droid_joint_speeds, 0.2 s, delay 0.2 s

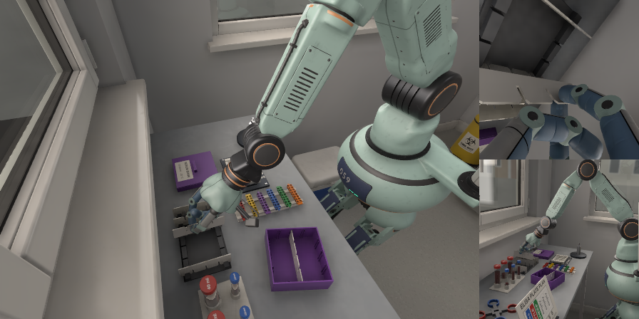R joints -7 28 117 21 -12 -19, 568 57 104, 62 1 -78, 78 6 62, 14, tips 0 28 101, 7 4 147, -7 4 147. Torso joints 269. Base. Camera 565 369 595, -23 -68 -69, -95 32 -1

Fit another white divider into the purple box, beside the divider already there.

[0.04, -0.28, 0.41, -1.31, -0.16, 0.67, 1.00, 0.000, 0.000, 0.000, 0.000, 0.000, 0.000, 0.000, 0.000, 0.000, 0.000, 0.000, 0.000, 0.00]
